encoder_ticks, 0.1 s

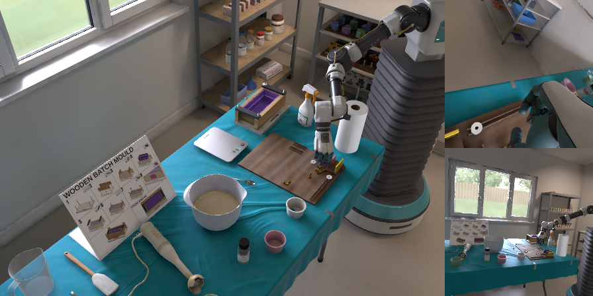R joints 3 62 71 69 -47 -10, 412 -645 128, -1 2 -100, 99 -16 -1, 12, tips 17 28 106, 18 66 108, 6 43 74, -10 40 66, -22 39 59. Torso joints 407. Base. Camera 1668 -1331 1434, -73 14 -67, 19 98 0
2079,2749,2857,2833,1508,1935,12,17,28,106,18,66,108,6,43,74,-10,40,66,-22,39,59,407,0,0,2048

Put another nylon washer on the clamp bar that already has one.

2052,2758,2857,2860,1530,1920,12,17,28,106,18,66,108,6,44,74,-10,40,66,-21,39,59,407,0,0,2048
